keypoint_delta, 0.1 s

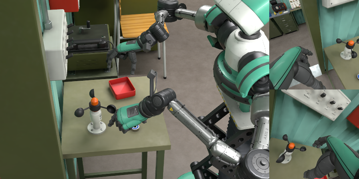R -59 903 1296, -24 97 -6, -94 -21 26, 82, tips 15 -3 124, 24 93 126, 6 97 125, -10 40 67, -21 39 60. L -29 920 992, -4 91 41, 99 -1 14, 72, tips 15 12 123, 15 -106 124, 6 -44 74, -10 -40 67, -21 -39 60. Base. Camera 1176, 0 62 79, 100 0 0

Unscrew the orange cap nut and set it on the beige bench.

R470515482487494502532511512t500513500i500489500m500488500r500500500l500500500 L500500500495500499504500500t500500500i500500500m500500500r500500500l500500500 B500500500
